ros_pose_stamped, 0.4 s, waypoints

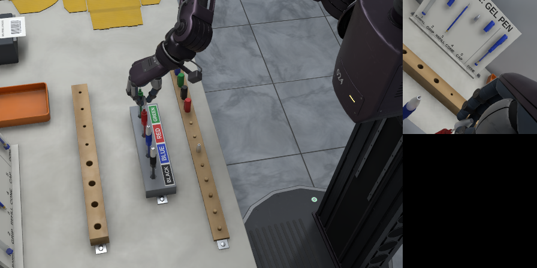R 512 -157 166, 4 -2 -100, 100 -5 4, 5, tips 13 30 104, 20 48 105, 6 48 105, -9 34 51, -18 34 47. Base. Camera 670 664 1146, -21 -57 -80, -96 27 6
pose: {position: {x: 0.5120, y: -0.1571, z: 0.1664}, orientation: {x: 0.725, y: 0.689, z: 0.008, w: 0.019}}
gripper: {position: 0.0048}
thumb: {thumb_x: 0.0129, thumb_y: 0.0302, thumb_z: 0.1041}
index: {index_x: 0.0202, index_y: 0.0476, index_z: 0.1052}
middle: {middle_x: 0.0058, middle_y: 0.0475, middle_z: 0.1053}
ring: {ring_x: -0.0087, ring_y: 0.0344, ring_z: 0.0514}
little: {little_x: -0.0181, little_y: 0.0338, little_z: 0.0466}
base: {forward: 0.0000, left: 0.0000, turn_left: 0.000}

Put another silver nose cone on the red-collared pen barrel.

pose: {position: {x: 0.5114, y: -0.1578, z: 0.1461}, orientation: {x: 0.725, y: 0.689, z: 0.009, w: 0.022}}
gripper: {position: 0.0000}
thumb: {thumb_x: 0.0129, thumb_y: 0.0351, thumb_z: 0.1031}
index: {index_x: 0.0195, index_y: 0.0447, index_z: 0.1042}
middle: {middle_x: 0.0056, middle_y: 0.0452, middle_z: 0.1042}
ring: {ring_x: -0.0089, ring_y: 0.0345, ring_z: 0.0514}
little: {little_x: -0.0178, little_y: 0.0338, little_z: 0.0465}
base: {forward: 0.0000, left: 0.0002, turn_left: 0.000}
